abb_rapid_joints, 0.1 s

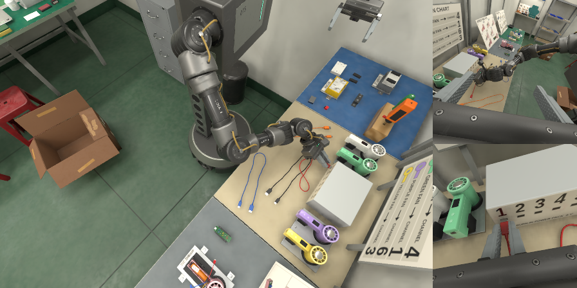R joints 45 24 -81 91 20 -68 -114, 657 -141 55, 83 -7 -56, -8 -100 0, 15. L joints 63 50 -30 125 -64 22 -90, 447 135 423, 7 -92 -39, -100 -9 3, 110. Torso joints 783. Base. Camera 477 -669 894, -28 35 -89, 81 59 -2
T_ROB_R: MoveAbsJ [45.2,24.0,-80.7,90.6,20.3,-68.0,-114.3], vmax, fine, tool0;
T_ROB_R: g_MoveTo 14.7;
T_ROB_L: MoveAbsJ [63.0,49.8,-29.9,125.5,-63.6,22.3,-90.3], vmax, fine, tool0;
T_ROB_L: g_MoveTo 110.0;
Set_torso [783.3];
Set_base [0.0,0.0,0.0];

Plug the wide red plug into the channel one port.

T_ROB_R: MoveAbsJ [45.1,23.3,-79.2,88.7,18.8,-66.6,-114.0], vmax, fine, tool0;
T_ROB_R: g_MoveTo 0.0;
T_ROB_L: MoveAbsJ [63.0,49.7,-30.0,125.0,-63.7,22.4,-90.7], vmax, fine, tool0;
